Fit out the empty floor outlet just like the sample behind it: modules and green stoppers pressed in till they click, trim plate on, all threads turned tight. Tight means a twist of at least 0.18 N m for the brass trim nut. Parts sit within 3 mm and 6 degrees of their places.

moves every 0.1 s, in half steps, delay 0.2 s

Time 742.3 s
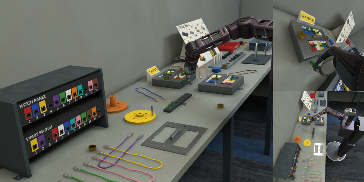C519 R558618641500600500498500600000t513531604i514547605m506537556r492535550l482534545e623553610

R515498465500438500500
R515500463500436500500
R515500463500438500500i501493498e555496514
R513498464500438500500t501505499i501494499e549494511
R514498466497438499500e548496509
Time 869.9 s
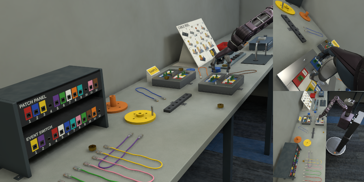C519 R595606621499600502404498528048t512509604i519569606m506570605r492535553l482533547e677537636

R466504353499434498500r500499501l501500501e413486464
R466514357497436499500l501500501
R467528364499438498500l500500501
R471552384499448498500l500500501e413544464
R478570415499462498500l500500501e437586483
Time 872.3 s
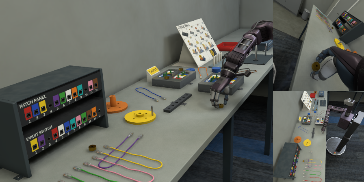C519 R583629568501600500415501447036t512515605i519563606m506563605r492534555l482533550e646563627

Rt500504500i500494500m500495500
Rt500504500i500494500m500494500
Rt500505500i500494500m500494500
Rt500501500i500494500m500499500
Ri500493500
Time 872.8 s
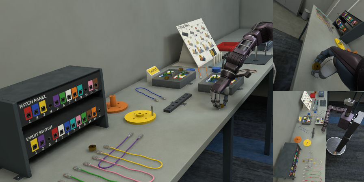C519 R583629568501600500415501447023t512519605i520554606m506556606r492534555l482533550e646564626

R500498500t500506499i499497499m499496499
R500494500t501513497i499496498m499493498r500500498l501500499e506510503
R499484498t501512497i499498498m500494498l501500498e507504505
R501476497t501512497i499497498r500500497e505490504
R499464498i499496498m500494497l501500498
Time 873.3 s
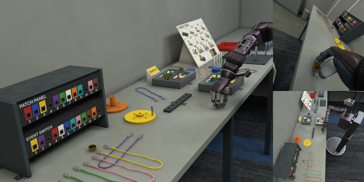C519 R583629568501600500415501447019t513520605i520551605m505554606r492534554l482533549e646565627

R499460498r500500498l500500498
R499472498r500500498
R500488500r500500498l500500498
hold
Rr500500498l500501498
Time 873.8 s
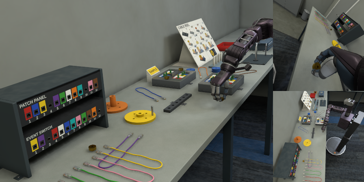C519 R583622568501600500415501447018t513521604i520551605m505554605r492534551l482533546e646560627

R501500497
R501488502500502500500
R504466507500506500500t500511498r500501498l500501499
R510448533500520500500
R523442565500540500500
R532452596500558500500
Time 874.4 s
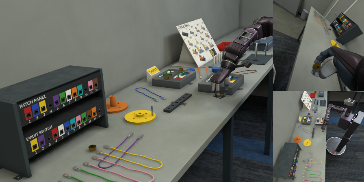C519 R583617569501600500414500450018t513522604i520551605m505554605r492534548l482535544e647558628

R539470617501570502500
R540486624500574500500t499513496i499495499m500492497r500501499
R541496625500576500500t499514496e581500525
R542500627502578499500t500515496i499494499m500491497e576498521
R542500627502578499500r499501500
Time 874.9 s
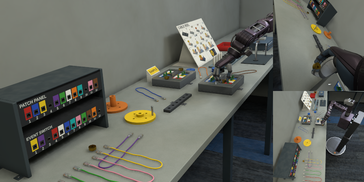C519 R591609595500600499400500500018t512522605i520551605m505554605r492535547l482535543e665554636

R541500625502576499500
R542502627502578499500e551500507
R541502625502576499500e535480502
R539502626501576497500e521452498
R539502622501574497500e506442495
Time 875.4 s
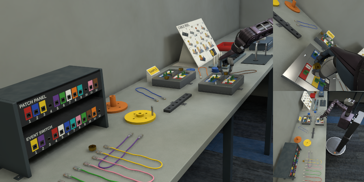C519 R602609626499600499421500561018t512522604i520550605m506554606r491536547l482535543e682554640

R535506610502570499500e497460495
R528514587502556499500e494476497
R519526558502536499500e487494498
R508524528502518499500e488500499
R502514508t501513496i499496498
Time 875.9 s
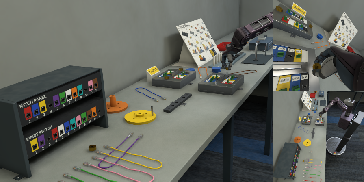C519 R611612653499600499465501594018t512522604i520550605m506554606r491536547l482535543e684545639

Rt501510498i500497499m499492497l500500499
Rt501510497
hold
hold
hold
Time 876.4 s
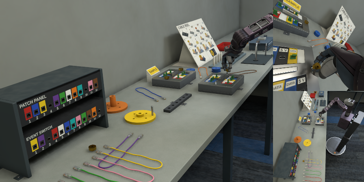C519 R612614655500600500470500595018t513522604i520550605m505554606r491536547l481535543e683546639

R498498496
hold
R498498496
R498498496
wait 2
R495498498506500495500
R490496498512500489500e469484493
Re471482492
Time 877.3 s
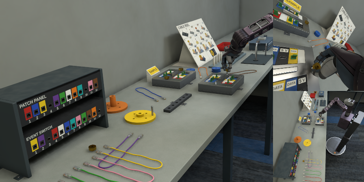C519 R612614655500600500469500595018t513521604i520550605m505554606r491536547l481535542e683545639

hold
R499498498
hold
hold
R498500496502500499500
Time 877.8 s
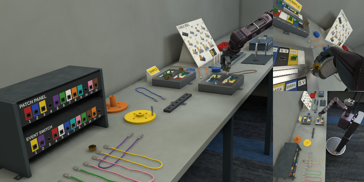C519 R610614655505600505469497595018t513521604i520550605m505554606r491536547l481535542e678543638

R501502497
R501504497
R501504497501500502500
R499504498
R499506498
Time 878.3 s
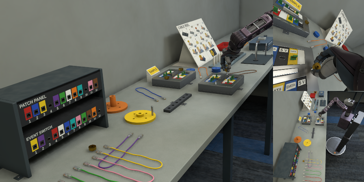C519 R611614655505600506469496595018t513521604i520550605m505554606r491536547l481535542e678543638

R499508498
R498510496
R498508496
R498506496
hold
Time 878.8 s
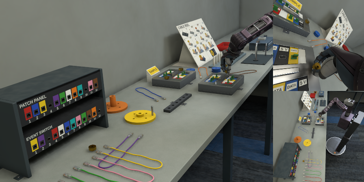C519 R611616655504600506469496595018t513521604i520550605m505554606r491536547l481535542e678545638

Rt499510498i499497499
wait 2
Rt500506499i500498499m500496498
Rt501500500i501500500m500500501
Rt500498500i500502500m500502500
Rt500496500i500505500m500504500
Rt500490500i500514500m500512499r500500501l500500501
R499500498t500489500i500515500m500513499r501497503l500499502
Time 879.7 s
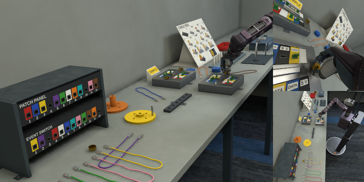C519 R611617655504600506469496595022t513519605i521552605m505555606r491536547l481535542e678546638

Rt500494500m500509499r500498505l501498505
Rr500499503l501499503
Rr500500502
Rr500500502l500500501
R502500499496500502500
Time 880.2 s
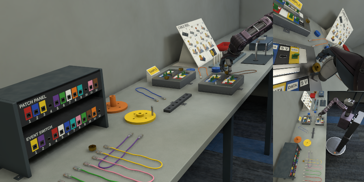C519 R611617655504600506469496595045t513510605i520567605m505568605r491534551l482533546e678546638

R506502503490500507500l500500501
R504502507489500508500r500500502l500500501
R497500511l500500501
R485498510r500500502l500500501
R475498513l501500501
R473500517l501500501
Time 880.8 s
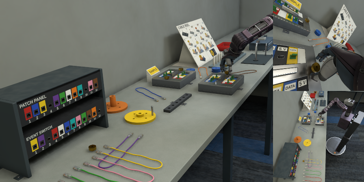C519 R611618657500600500470500595045t513511605i520567605m505568605r492534554l482533548e681547639

R479500525t501503500
R490500528t501506500l500500501
R503500532t500509500
R518500526t497510500e513498502
R530500518t494510499e524494503
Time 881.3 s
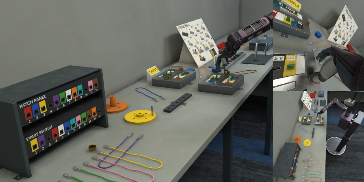C519 R606618661500600500469500595051t515504605i520567605m505568605r491534555l482533549e677548638

R536500504e529492503
R536502488t489502499
R526502473t489495500
R511502465t492491501
R493502465t496489501
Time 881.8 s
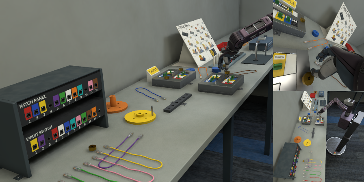C519 R611618665500600500470500595033t515522603i520567605m505568605r491534555l482533550e682547639

R481500472t500491501
R473500483t503493501
R469500496t506494501
R471500509t508498501
R477498521t509502501
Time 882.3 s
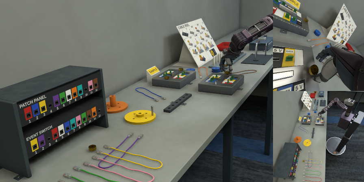C519 R611618659500600500469500595046t504509604i520567605m505568605r491534555l482533550e680547639

R490498528t509507501
R505500531t506510501
R520500526t502513500e517498502
R529500516t497514500e526492502
R534500505t494512500
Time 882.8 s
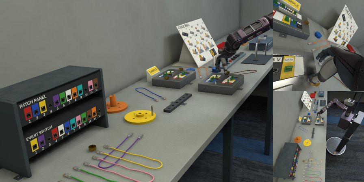C519 R606618663500600500469500595053t518502604i520567605m505568605r491534555l482533550e677549639

R535500493t490509500
R530502480t487503500
R517502468t485494501
R502504465t485486502
R485504467t485478503
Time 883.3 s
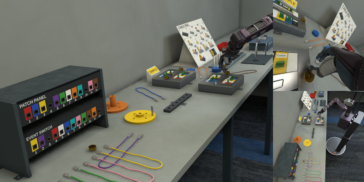C519 R611618664500600500470499595028t524527602i520567605m505568605r491534555l482533550e682547639

R471506475t489473503
R466506486t496468503
R469504501t504469502
R475504513t513475502
R488500524t518489502e493502499
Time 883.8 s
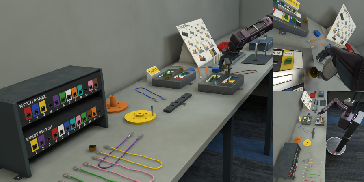C519 R609618660500600501470500595036t494520600i520567605m505568605r491534555l482533550e679547639

R504500529t518500503e507496501
R519500524t515508503
R527500517t510515502
R530502505t502520501
R527504495t496522500
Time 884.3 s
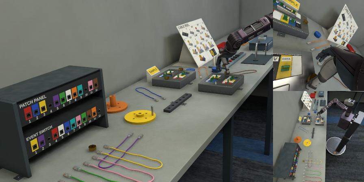C519 R608618663500600500469500595066t516489603i520567605m505568605r491534555l482533550e678548639

R520504487t492523500
R510504484t490521499
R503502485t489519499
R498502492t490517499
Rt491515499
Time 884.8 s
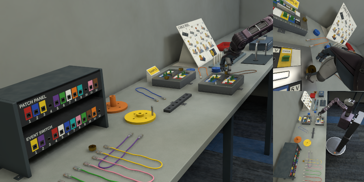C519 R612618660500600500469500595051t522504604i520567605m505568605r491534555l482533550e683547639

Rt493513499
Rt496512499
hold
R498500501t502509500
Rt504507500
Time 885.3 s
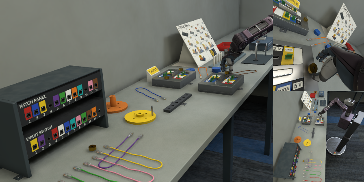C519 R612618659500600500469500595041t508514603i520567605m505568605r491534555l482533550e683547639

Rt505505500
R496500500t506504500
R487500496t507503500
R474498493
R465498498t509502501
R464498510t511504501
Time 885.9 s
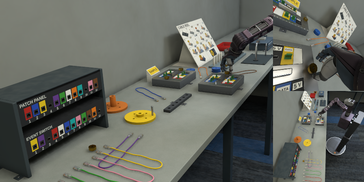C519 R612618659500600500469500595040t507515604i520567605m505568605r491534555l482533550e682548639

R474500523t511508500e480500497
R489500531t507510500
R507500530t502507499
R517498523t499503500
R526498511t496499500
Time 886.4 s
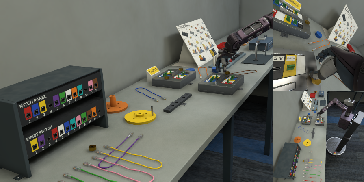C519 R606618662500600500469500595040t518515605i520567605m505568605r491534555l482533550e677548638

R529500499t494496500
R529500487t493493500
R523500475t492490501
R511502465t493486501
R495502460t496484501
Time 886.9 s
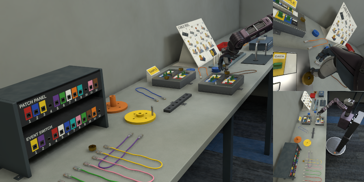C519 R611618665500600500470500595033t517523603i520567605m505568605r491534555l482533550e682548639

R479502468t499485500e478498498
R469500480t502490500e469496496
R469500496t503498500
R472500508t503503500
R483500520t503506500
